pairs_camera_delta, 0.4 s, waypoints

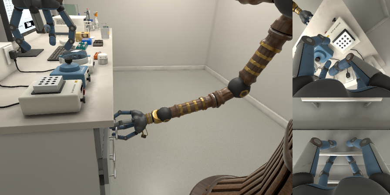R -174 161 1024, -97 24 -5, -2 -30 -95, 49, tips 0 -34 179, 35 0 179, 0 35 179, -38 0 180. L -322 -170 621, -4 88 47, 19 46 -86, 15, tips 0 -34 122, 60 0 179, 0 -69 179, -60 0 178. Camera 640, 3 -89 -45

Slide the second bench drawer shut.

R: position x=-17 y=+0 z=-5 rotation rx=+0.2 ry=-0.1 rz=-0.2 grip=+1 thumb thumb_x=+0 thumb_y=+0 thumb_z=+0 index index_x=+0 index_y=+0 index_z=+0 middle middle_x=+0 middle_y=+0 middle_z=+1 ring ring_x=+3 ring_y=+1 ring_z=-1 | L: position x=+0 y=+0 z=-1 grip=+1 thumb thumb_x=+0 thumb_y=+0 thumb_z=+0 index index_x=+0 index_y=+0 index_z=+0 middle middle_x=+0 middle_y=+0 middle_z=+0 ring ring_x=-1 ring_y=+0 ring_z=+1
